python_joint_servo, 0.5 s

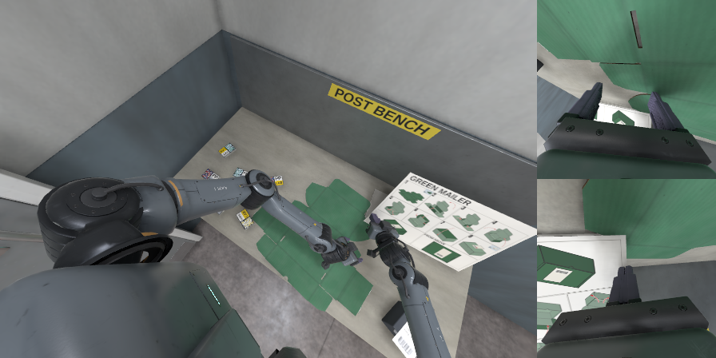R joints 46 32 -78 66 -12 -8 61, 653 -135 78, 63 45 -64, -58 81 0, 0. L joints 48 -1 -101 63 -9 -38 103, 491 -171 35, 53 -39 -75, 34 91 -23, 80. Torso joints 558. Base. Camera 199 45 868, 26 30 -92, 76 -65 0
right.servo_j([0.803, 0.558, -1.364, 1.147, -0.203, -0.136, 1.072])
right.gripper.move(0.000)
left.servo_j([0.836, -0.014, -1.759, 1.095, -0.162, -0.664, 1.789])
left.gripper.move(0.080)
torso.move(0.558)
base.move(0.000, 0.000, 0.000)

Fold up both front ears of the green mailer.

right.gripper.move(0.005)
left.servo_j([0.886, -0.067, -1.906, 1.049, -0.135, -0.665, 1.622])
